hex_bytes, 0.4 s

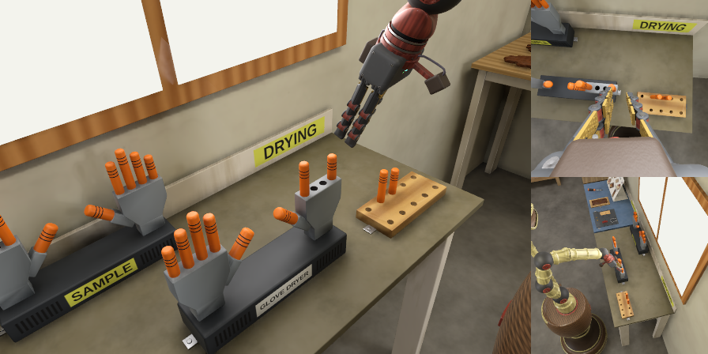R 141 350 637, -29 92 27, 68 0 73, 28. Base. Camera 651, -4 57 82, 100 8 0

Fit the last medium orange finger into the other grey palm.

6ECC5C99C88F8066AECAA800800800
